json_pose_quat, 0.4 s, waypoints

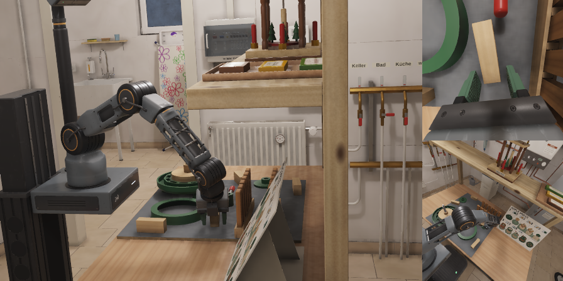R 538 -155 40, -7 42 -90, 99 16 0, 51. Base. Camera 875 -1728 657, -20 95 -22, 98 19 -6
{"arm": {"position": [0.538, -0.155, 0.040], "rotation": [0.167, -0.634, -0.741, -0.141], "gripper": 0.051}, "base": [0.000, 0.000, 0.000]}

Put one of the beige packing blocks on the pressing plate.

{"arm": {"position": [0.538, -0.155, 0.041], "gripper": 0.017}}
